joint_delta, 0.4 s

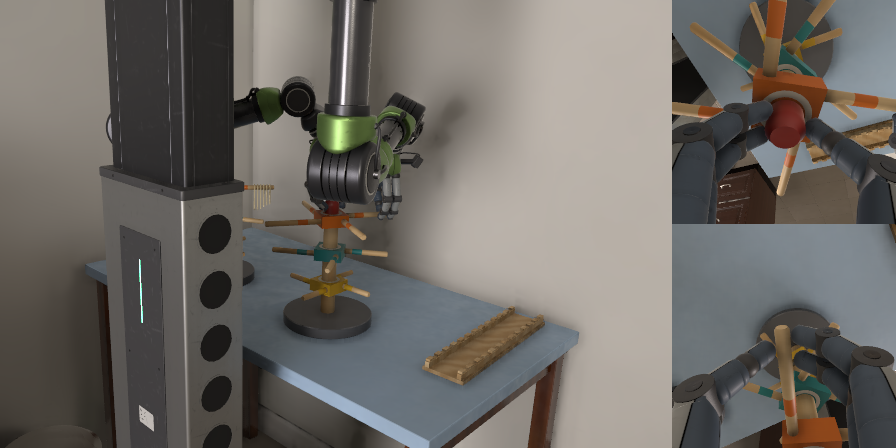R joints -21 -10 117 25 -76 140, 406 -44 245, 0 0 -100, -47 -88 0, 13, tips 0 -15 145, 12 14 146, -12 15 146. L joints -47 -24 133 -9 -70 -154, 282 2 275, -6 -12 -99, 91 -41 0, 26, tips 0 25 144, 12 -17 147, -12 -19 147. Torso joints 817. Base. Camera -688 -888 582, 72 65 -26, 68 -74 4

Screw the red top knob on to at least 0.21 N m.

R500500500500500500501i500500500m500500500 L392529480254326905507t500503500i500494499m500495499 B500500500
